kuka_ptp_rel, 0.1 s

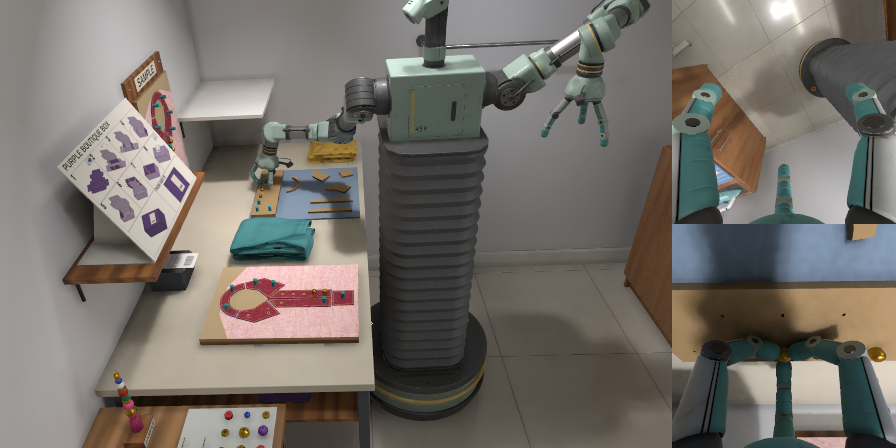R joints -51 6 97 72 78 -85 -47, -327 -614 24, -1 -28 -96, 85 -50 14, 12, tips 0 -14 132, 12 8 132, -12 7 133. L joints -4 128 24 125 -80 99 -79, 308 332 481, 0 0 -100, 0 -100 0, 142, tips 0 82 147, 71 -41 147, -71 -41 147. Torso joints 480. Base. Camera 1600 -279 1073, -84 -2 -55, 1 100 -5

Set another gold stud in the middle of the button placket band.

R: GRIP(8.5)
R: SET_thumb({thumb_x 0.0, thumb_y -0.2, thumb_z -1.2})
R: SET_index({index_x 0.5, index_y -0.1, index_z -2.0})
R: SET_middle({middle_x 1.7, middle_y -1.0, middle_z -2.4})
